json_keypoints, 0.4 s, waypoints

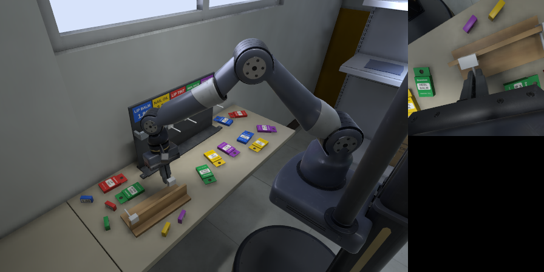R 447 378 98, -19 2 -98, 17 99 -2, 4. Base. Camera -53 747 737, 54 -60 -59, -73 -68 2
{"arm": {"points": [469.5, 376.3, 215.5, 445.2, 366.5, 97.8, 449.1, 389.8, 97.4]}, "base": [0.0, 0.0, 0.000]}

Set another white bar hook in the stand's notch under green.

{"arm": {"points": [477.0, 308.8, 273.4, 453.2, 303.5, 155.5, 466.8, 318.0, 153.8]}, "base": [0.1, 0.0, 0.000]}
